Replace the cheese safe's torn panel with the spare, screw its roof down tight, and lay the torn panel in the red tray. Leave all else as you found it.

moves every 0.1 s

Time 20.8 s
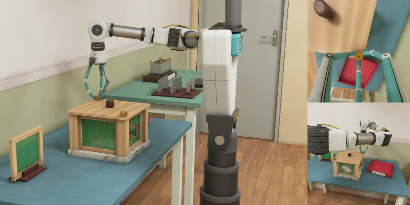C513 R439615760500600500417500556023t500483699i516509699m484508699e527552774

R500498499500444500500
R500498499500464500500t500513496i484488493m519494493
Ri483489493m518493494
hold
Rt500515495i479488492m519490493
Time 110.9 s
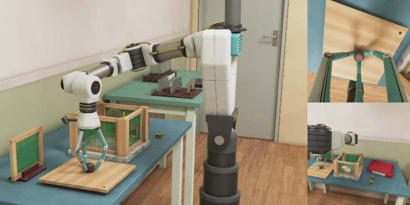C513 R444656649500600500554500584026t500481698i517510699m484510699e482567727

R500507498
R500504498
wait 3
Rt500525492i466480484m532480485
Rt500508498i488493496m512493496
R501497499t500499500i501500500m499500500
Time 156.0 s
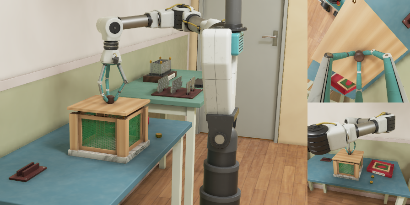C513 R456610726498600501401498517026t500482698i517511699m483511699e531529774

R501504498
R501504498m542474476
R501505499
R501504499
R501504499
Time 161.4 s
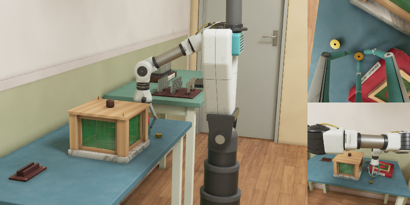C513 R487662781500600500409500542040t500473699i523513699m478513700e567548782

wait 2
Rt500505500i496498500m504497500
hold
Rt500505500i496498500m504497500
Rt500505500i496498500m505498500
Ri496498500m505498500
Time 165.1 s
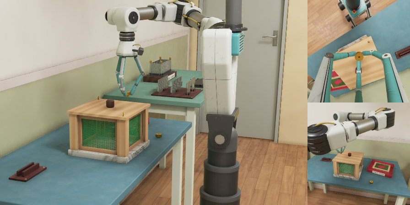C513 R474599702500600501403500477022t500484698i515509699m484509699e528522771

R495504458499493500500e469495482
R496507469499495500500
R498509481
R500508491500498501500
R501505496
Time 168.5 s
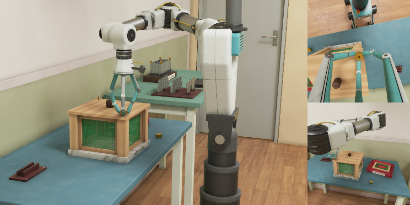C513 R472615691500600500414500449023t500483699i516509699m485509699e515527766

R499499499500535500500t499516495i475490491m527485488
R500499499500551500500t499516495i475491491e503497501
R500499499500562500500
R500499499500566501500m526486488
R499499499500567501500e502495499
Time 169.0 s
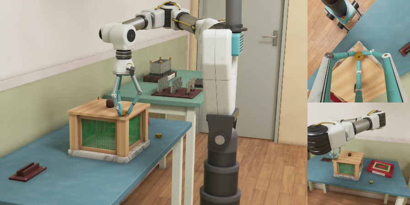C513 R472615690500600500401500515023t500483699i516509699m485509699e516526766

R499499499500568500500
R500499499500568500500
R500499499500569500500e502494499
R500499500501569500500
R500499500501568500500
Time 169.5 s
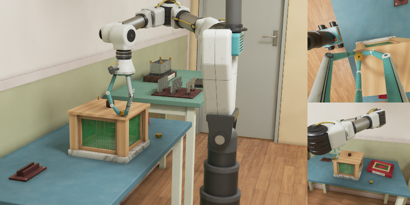C513 R472615690500600500458500591023t500483699i516509699m485509699e515524765

R500499500500568500500
R500499500500568501500e503495500
R500499500500569501500
R501499500501568500500
R501499500500568500500e503494500
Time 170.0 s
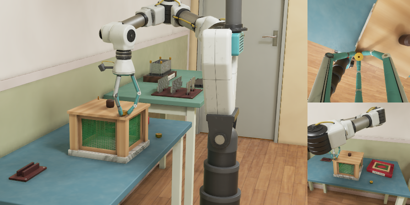C513 R472615690500600500552500586023t500483699i515509699m484509699e516522765

R501499500500568500500
R501499499500568500500
R501499499500568500500e502493499
R501499499500568500500
R501499499500568500500
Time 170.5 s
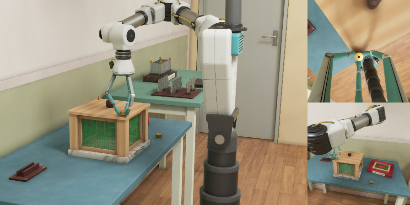C513 R471615690500600500600500504023t500483699i515509699m484509699e516518764

R501499499500568500500e502492498
R501499499500567500500t499515495m526485488
R501499498500567500500
R501499498500568500500e501492497
R501499498500568500500
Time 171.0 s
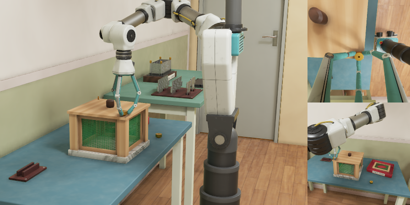C513 R472615691500600500559500419023t500483699i515509699m484509699e516515763

R501499498500568500500
R500499498500567500500e502492498
R500499498500564500500
R500499498500546500500
R500499498500525500500
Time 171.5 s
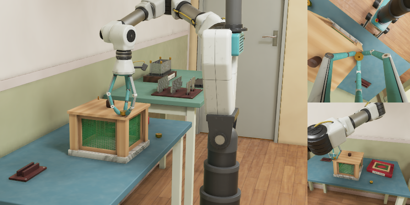C513 R472615691500600500472500404023t500483699i515509699m484509699e516511761

hold
hold
hold
hold
R500499499500499500500t500508498i488495496m514493495
R500499499500498500500t500500501i500500501m500500501
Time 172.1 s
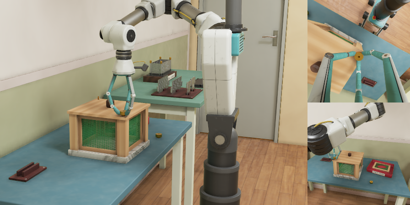C513 R472615691500600500465500406023t500483699i516509699m484509699e516511761

R500499498500496500500t500499500i501500500m499500500
R500499498500492500500t500499500i501501500m499501500
R500499499500474500500t500498499i501501499m499501499
R500499499500454500500i502502500m498502500e502506504
R501499499500439500500t500497499i503502500m497502500
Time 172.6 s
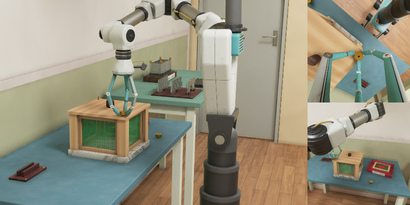C513 R472615690500600500490500401029t500479699i518511699m482510699e516512761

R501499499500432501500t500497500
R501499499500430501500i502501500m498501500
R501499499500430500500t500498501m499501500e502510505
R501499499501430500500i501500500m499501500
R501499498501430500500
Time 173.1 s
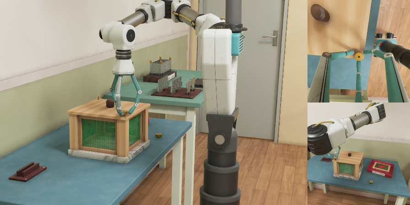C513 R472615691500600500578500437036t500475699i521512699m479512699e516516763

R501499498500430500500e503509506
R501499499500430500500
R501499499500430500500
R501499499500430500500e502510504
R500499499500430500500
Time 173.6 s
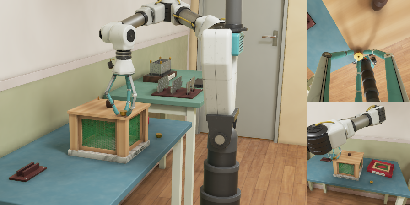C513 R472615690500600500594500533037t500475699i521512699m479512699e515520764

R500499499500430500500e503508505
R501499499500430500500
R501499498500430500500e502506503
R501498498500430500500
R501499498500430500500
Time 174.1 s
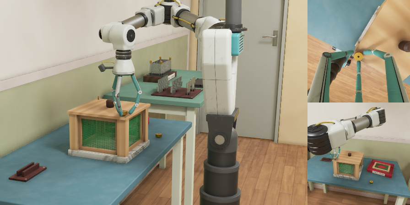C513 R472615690500600500521500598037t500475699i521512699m479512699e515522765

R501499499500430500500e503508504
R500499499500429500500
R500499499500429500500e502505502
R501499499500430500500
R501499499500430500500
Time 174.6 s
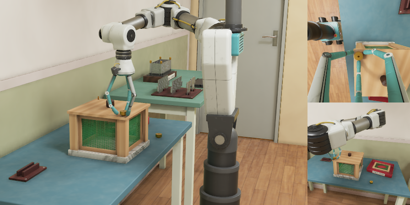C513 R472615691500600500428500569037t500475699i521512699m479512699e515525765

R501499499500430500500e503505503
R501499498500430500500
R501499498500430500500
R501499498500430500500e502506502
R501499499500433500500
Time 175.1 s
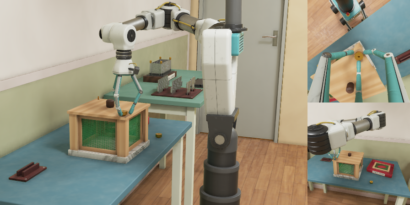C513 R472615690500600500403500475037t500475699i521512699m479512699e516527766

R500498499501452500500
R500499499501474500500
hold
R501499499
hold
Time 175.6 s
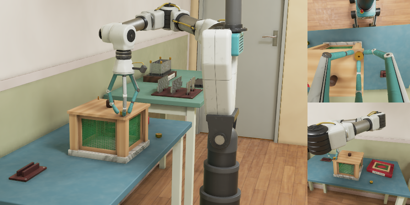C513 R472615691500600500422500437037t500475699i521512699m479512699e515528766

R501499498500500500500
Rt500505500i496498500m504498500
R500499498500501500500
R501499499500503500500t500505500m504498500
R501499499500505500500t500505500i496498500m504498500
R501499499500509500500t500505500m504498500
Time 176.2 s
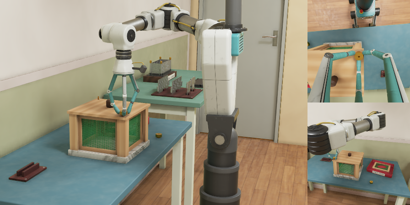C513 R472615691500600500420500439027t500481700i518510699m483510699e515528766

R501499499500516500500t500499500i501500500m504498500
R500499498500529500500t500507497i492495497m508495497e502499501
R500499498500545500500t500514495i482490493m516490493
R501499498500558500500t500515495e503495501
R501498498500565500500
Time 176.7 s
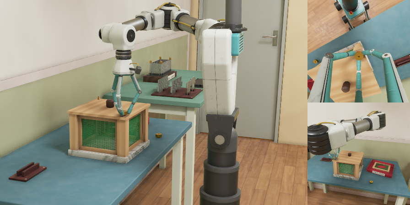C513 R472615691500600500402500482023t500482699i517509699m485509699e515527766

R501498498500567500500
R500498498500568500500e503496501
R500498498500568501500i482490494m516491494
R500498498501569501500e502494500
R500498499501569500500t500517494i480489492m519490492
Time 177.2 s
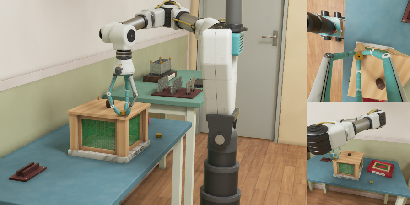C513 R472615690500600500430500572023t500482699i516509699m485508699e515525765

R500498499500568500500t500519494i478488491m521488491e503494500
R500498499500568500500i477487490m522488490
R500498499500568501500
R500498499500569500500e504494501
R500498500500569500500
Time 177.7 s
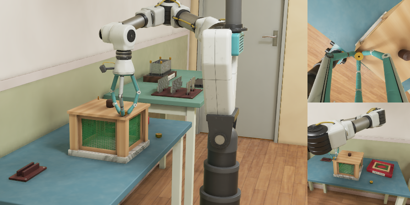C513 R472615690500600500522500598023t500483699i516509699m485508699e515523765

R500498500500568500500
R500498500501568500500e503494501
R501498500501568500500
R501498500501569500500e502493499
R501498500500569500500
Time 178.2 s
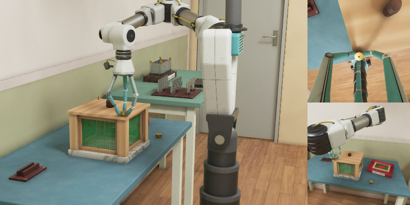C513 R472615690500600500594500535023t500483699i516509699m485508699e515520764

R501498500500568500500i478486491m523489491e503492499
R501498500500568500500
R502498499501568500500
R502498499501568500500e502492499
R502498499500568500500i477485490m523488490
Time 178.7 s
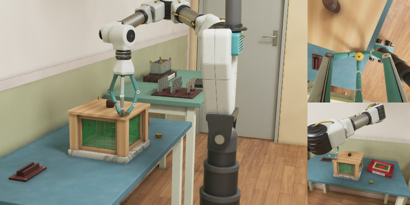C513 R471615690500600500581500441023t500483699i516509699m485509699e515517763

R502498499500568500500e503490498
R502498499500569500500
R502498499500569500500
R502498499500568500500e502491497
R502498499500556500500
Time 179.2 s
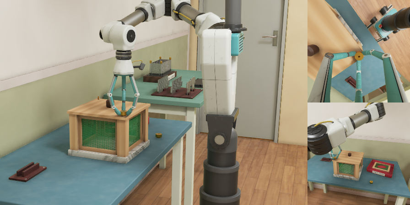C513 R471615691500600500495500400023t500483699i516509699m485509699e516513762

R502498498500535500500
hold
R501498498500505500500
hold
hold
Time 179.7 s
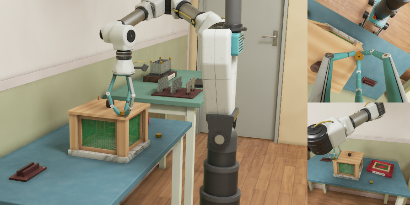C513 R472615691500600500464500407023t500483699i516509699m485509699e516511761

R501498498500499500500t500513496i482489493m518491493
R501498498500498500500t500505499i494496498m506497498
R501498498500496500500t500499500i501500500m499500500
R501498498500492500500t500499500i501501500m499501500
R501498498500474500500t500499500i502501500m499501500
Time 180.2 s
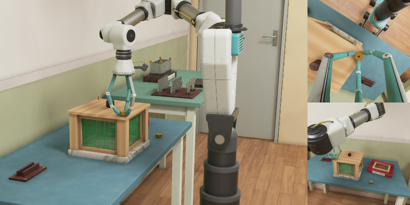C513 R472615690500600500471500404027t500480699i517510699m483509699e516511761

R501499499500454500500t500499500i502501500m499502500
R501499499500439500500t500496500i503502500m497503500e502510505
R501499499500433500500
R501499499500431500500i502501500
R501499499500430500500t500499500m499500500e502510505
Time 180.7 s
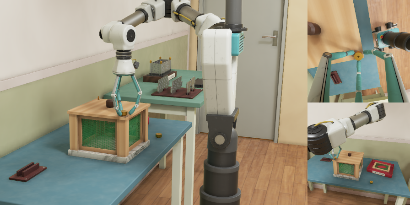C513 R472615690500600499555499417035t500476699i521512699m479512699e516515762

R500499499500430501500t500499500m499500500
R500499499500430501500
R501499498500430501500t500499500e502510504
R501499499501430500500
R501499499501429500500
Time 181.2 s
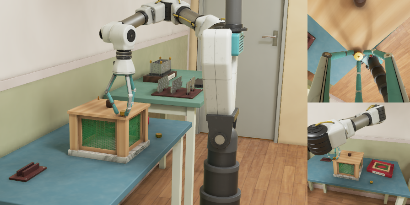C513 R472615691500600500600500503037t500475699i521512699m479512699e516518764

R500499498500429500500e502508504
R500499499500430500500
R501499499500430500500
R501499499500430500500e503506504
R501499498500430500500
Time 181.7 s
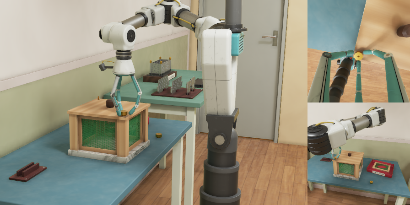C513 R472615691500600500549500587037t500475699i521512699m479512699e515522764

R500499498500430500500
R501499498500430500500
R501499499500430500500e503508504
R501499499500430500500
R501499499500430500500e503504503
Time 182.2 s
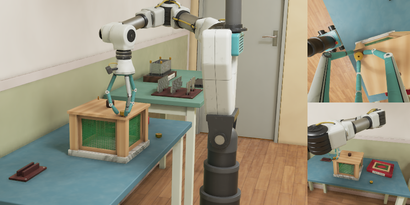C513 R472615690500600500452500588037t500475699i521512699m479512699e515524765

R501499499500429500500
R500499499500429500500
R501499499500430500500e502507502
R501499499500430500500
R501499498500430500500
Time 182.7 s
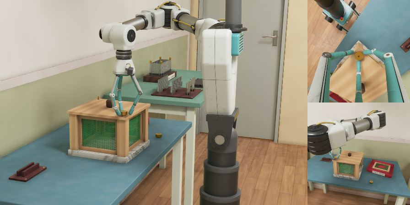C513 R472615691500600500400500505037t500475699i521512699m479512699e516526766

R501499498500430500500e502505502
R500499498500433500500
R500499499500452500500
hold
hold
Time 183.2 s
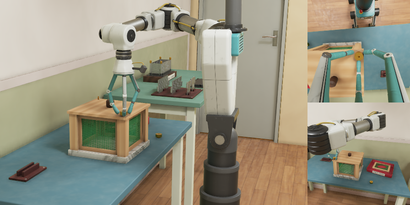C513 R472615690500600499422500438037t500475699i521512699m479512699e516528766

hold
hold
hold
Rt500505500i496498500m504498500
R501499498501502500500
R501499498501503500500i496498500m504498500
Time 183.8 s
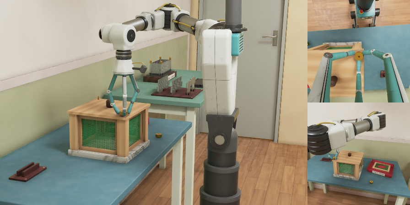C513 R472615690500600500421500438029t500480699i518510699m482511699e515528766

R501499498500506500500t500505500i496498500m504498500
R501499499500512500500i496498500m504498500
R501499499500522500500t500501500i499500500m501499500
R501499499500538500500t500506498i491495497m509494497e503497501
R500499498500552500500t500513495i481489493m518488493
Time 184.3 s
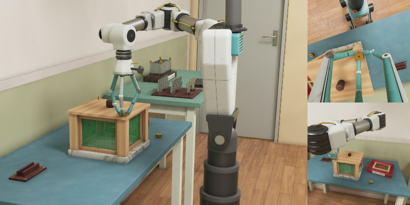C513 R472615691500600500406500465025t500482699i517509699m484510700e515528766

R500499499500562500500t500519493i475486489m525485489
R501499498500566500500e503496501
R500498498500568500500m523487490
R500498498501568500500
R500498498501568500500e502495501
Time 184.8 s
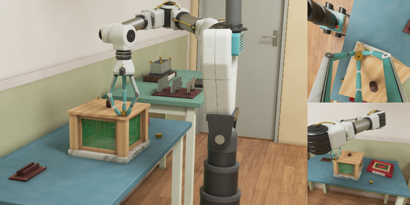C513 R472615690500600500418500557023t500483699i516509699m484509699e515526766

R500498499501568500500
R500498499500569501500e504492500
R500498499500569501500
R500498499500569501500
R500498499500568500500
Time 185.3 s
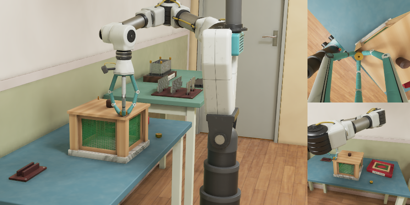C513 R472615690500600500503500600023t500483699i516509699m484508699e515523765

R500498499500568500500e503494500
R500498499500568500500
R501498499501568500500t500517494m524489490
R501498499501568500500e503493501
R501498499500569500500
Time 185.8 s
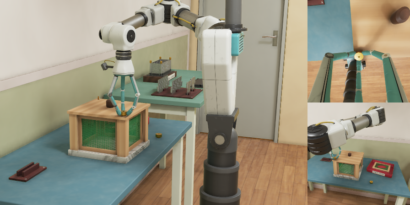C513 R472615690500600500585500553023t500483699i516509699m485509699e515521764

R501498500500566500500
R501498500500554500500e503495500
R501498499500540500500
R501498499501529500500
R501498499501524500500
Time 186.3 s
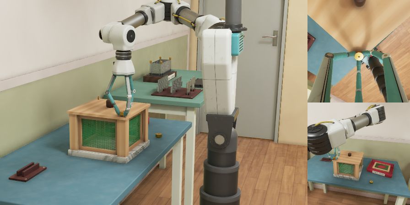C513 R471615690500600500599500488023t500483699i516509699m485509699e515519764

R501498499500523500500
R501498499500525500500
R502498499500537500500e503495500
R502498499500551500500
R502498499500561500500
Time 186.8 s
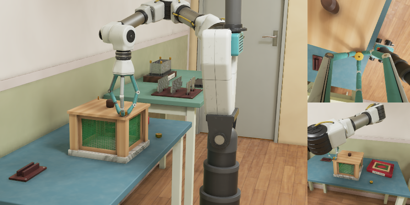C513 R471615690500600500580500440023t500483699i516509699m485509699e515517763

R502498499500566500500i475488489e503492499
R502498499500568500500
R502498499500568500500
R501498498500568500500e501490496
R501498498500565500500
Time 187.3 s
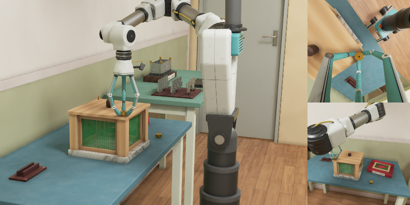C513 R472615691500600500495500400023t500483698i516509699m485509699e516513762

R501498498500547500500
hold
R501498498500509500500
hold
hold
hold
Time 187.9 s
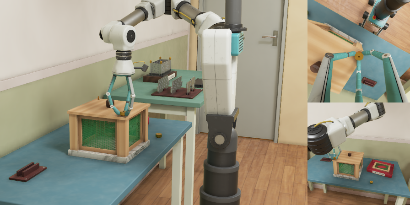C513 R472615691500600500464500407023t500483698i516509699m485509699e516511761

R501498498500499500500t500508498i487493496m512494496
R501498498500498500500t500501500i500500501m500500501
R501498498500497500500t500499500i501501500m499501500
R501499498500492500500t500499500i501501500m499501500
R501499498500474500500t500499499i501501499m499501499
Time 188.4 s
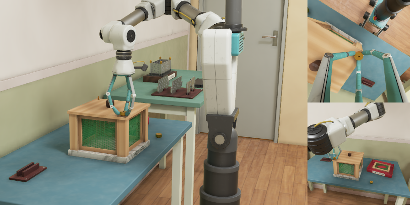C513 R472615690500600500471500404028t500480699i517510700m482510700e516511761

R501499499501454500500t500498499i502501499m499501499
R501499499501439500500t500497500i503502500m497502500e502510506
R500499499500433500500t500497500m498502500
R500499499500431500500i502501500m498501500e502511505
R500499499500430500500t500498500i502501500m499501500
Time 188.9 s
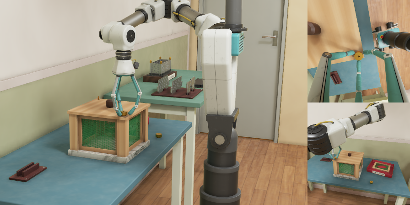C513 R472615690500600500555500417035t500477698i520512699m479512699e515515762

R501499499500430500500t500498501e503507505
R501499499500430500500
R501499499500430500500m499500500
R501499499500429500500
R501499499500429500500e502509504
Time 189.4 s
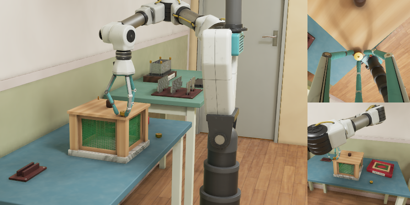C513 R472615690500600500600500503037t500475699i521513699m478512699e515519764

R500499498500430500500
R500499498500430500500
R501499498500430500500e502509504
R501499499500430500500
R501498499500430500500e503507504
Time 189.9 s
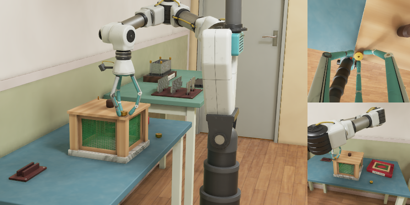C513 R472615690500600500550500587037t500475699i521513699m478512699e515522764

R501499499500430500500
R501499499500430500500e503504503
R501499499500429500500
R500499499500429500500
R501499498500430500500e503507504
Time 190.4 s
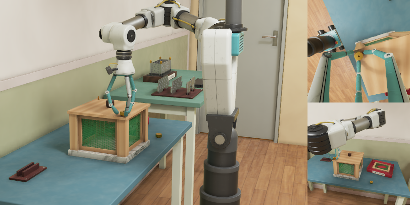C513 R472615691500600500452500588037t500475699i521513699m478512699e515524765

R501499499500430500500
R501499498500430500500
R501499498500430500500e502506502
R501499499500430499500
R500499499500430499500
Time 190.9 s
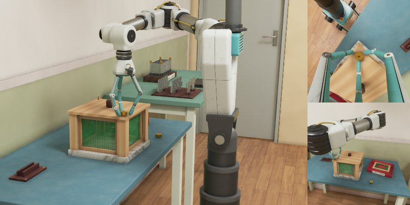C513 R472615690500600500400500505037t500475699i521513699m478512699e515527766

R500499499500429500500e503505503
R500499498500433500500
R501499498500452500500
R501499498
hold
